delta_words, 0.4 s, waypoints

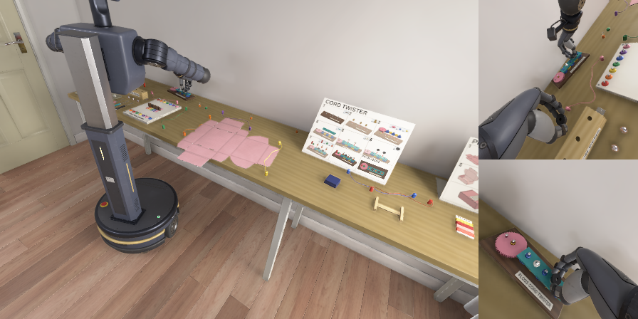R -348 665 1744, 0 100 1, 50 0 87, 16, tips 14 31 124, 24 61 126, 6 62 125, -10 40 61, -21 40 55. L -660 590 1708, 0 100 1, -84 1 -54, 19, tips 15 -30 125, 24 -63 125, 6 -64 126, -9 -41 62, -21 -39 57. Base. Camera 723, 5 59 81, 100 -8 0

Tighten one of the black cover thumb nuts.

R down 4 cw 30 close 16t504527490i498486495m499487495r500500496l500501497 L down 1 away 1 tipaway 0 close 15t500497499i500502499m500502500r500500500l500500500 B500500500
